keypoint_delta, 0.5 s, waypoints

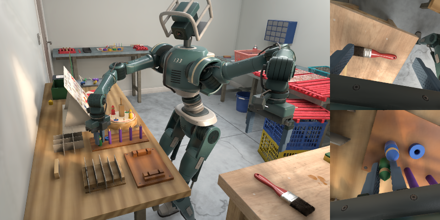R -294 610 991, -1 100 1, 57 0 82, 20. L 309 357 625, 0 100 0, -50 0 87, 110. Base. Camera 642, 1 40 91, 100 -3 0

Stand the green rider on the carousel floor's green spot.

R528431541514500513485500485 L500500500 B500500500
